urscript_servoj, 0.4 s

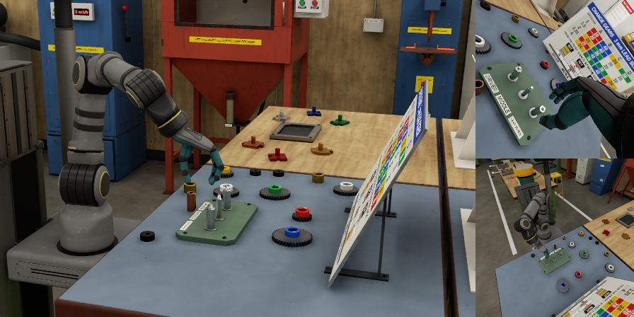R joints 85 -14 41 103 43 71 -69, 400 -133 120, 0 -1 -100, 95 30 0, 36, tips 13 15 105, 20 63 106, 5 64 105. Torso joints 357. Base. Camera 818 -1370 558, -25 92 -29, 96 27 1
servoj([1.4819, -0.2488, 0.7180, 1.8037, 0.7541, 1.2475, -1.2071])
rq_move(142)
set_thumb([0.013, 0.015, 0.105])
set_index([0.020, 0.063, 0.106])
set_middle([0.005, 0.064, 0.105])
set_torso([0.357])
set_base([0.000, 0.000, 0.0000])

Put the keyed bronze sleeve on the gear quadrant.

servoj([1.3641, -0.7821, 0.5451, 2.2124, 0.9448, 1.3174, -1.1113])
set_base([0.000, 0.000, 0.0001])
